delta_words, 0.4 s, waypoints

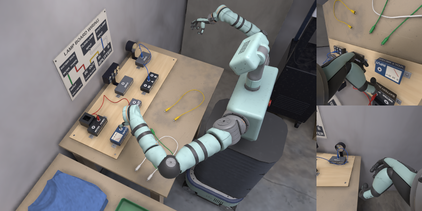R 226 1037 1292, -44 82 -36, -63 0 77, 24, tips 13 14 90, 13 65 92, 5 36 62. L -178 1123 667, -67 74 -3, -53 -50 -68, 24, tips 13 -14 90, 14 -65 91, 5 -36 63. Base. Camera 2120, 0 82 58, 100 0 0

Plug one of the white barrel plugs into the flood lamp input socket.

R right 0 open 1t500500500i500500500m500501499 L right 54 down 1 near 47 tipnear 19 cw 15 tipright 10 open 1t500500500i500500500m500500500 B500500500
